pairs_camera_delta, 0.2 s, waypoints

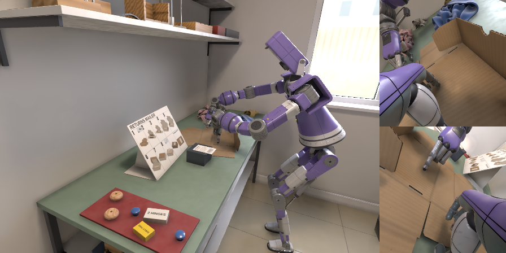R 151 9 1753, -19 93 32, -33 25 -91, 30, tips 16 16 107, 16 78 107, 6 44 74, -10 40 66. L 202 85 1541, -3 94 35, -13 34 -93, 73, tips 15 13 123, 15 -105 124, 6 -44 75, -10 -40 66. Base. Camera 1410, 2 -94 -34

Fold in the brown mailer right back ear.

R: position x=-2 y=+1 z=+1 rotation rx=+0.0 ry=+0.0 rz=-0.1 grip=+1 thumb thumb_x=+0 thumb_y=+0 thumb_z=+0 index index_x=+0 index_y=+0 index_z=+0 middle middle_x=+0 middle_y=+0 middle_z=-1 ring ring_x=+0 ring_y=+0 ring_z=-1 | L: position x=+0 y=+19 z=+2 rotation rx=-0.5 ry=+0.4 rz=-0.3 grip=-15 thumb thumb_x=-3 thumb_y=-15 thumb_z=+4 index index_x=+0 index_y=+14 index_z=+3 middle middle_x=+0 middle_y=+0 middle_z=+0 ring ring_x=+0 ring_y=+0 ring_z=+0 | base forward=+0 left=+0 turn_left=+0.0
